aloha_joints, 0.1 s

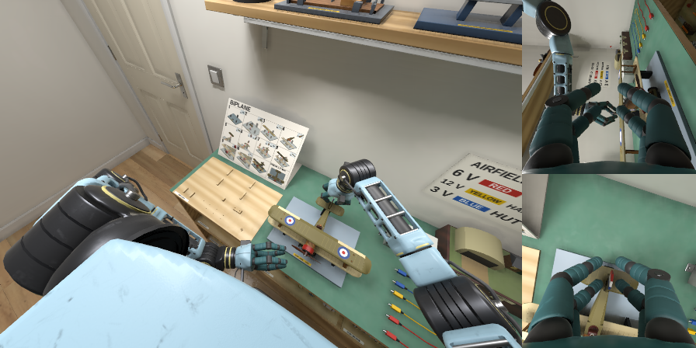R joints 50 3 -61 64 -145 79 -56, 562 5 132, 25 7 -97, 27 -96 0, 16, tips 19 -16 132, 19 16 131, -19 17 131, -19 -17 131. L joints 14 61 -94 110 51 48 -26, 262 66 156, 55 -84 2, -1 -4 -100, 22, tips 19 19 131, 19 -19 131, -19 -19 131, -19 19 131. Torso joints 855. Base. Head 33 52. Camera 116 43 728, 52 33 -79, 54 -84 0
[0.248, 1.058, -1.646, 1.920, 0.882, 0.840, -0.446, 0.19, 0.019, 0.019, 0.131, 0.019, -0.019, 0.131, -0.019, -0.019, 0.131, -0.019, 0.019, 0.131, 0.879, 0.060, -1.060, 1.113, -2.527, 1.378, -0.979, 0.15, 0.019, -0.016, 0.132, 0.019, 0.016, 0.131, -0.019, 0.017, 0.131, -0.019, -0.017, 0.131, 0.855, 0.000, 0.000, 0.000, 0.576, 0.907]

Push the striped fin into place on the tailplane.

[0.248, 1.058, -1.646, 1.920, 0.882, 0.840, -0.445, 0.20, 0.019, 0.019, 0.131, 0.019, -0.020, 0.132, -0.019, -0.019, 0.131, -0.019, 0.019, 0.131, 0.892, 0.067, -1.054, 1.141, -2.517, 1.409, -0.972, 0.15, 0.019, -0.015, 0.131, 0.019, 0.016, 0.132, -0.019, 0.017, 0.131, -0.019, -0.016, 0.131, 0.855, 0.000, 0.000, 0.000, 0.576, 0.907]
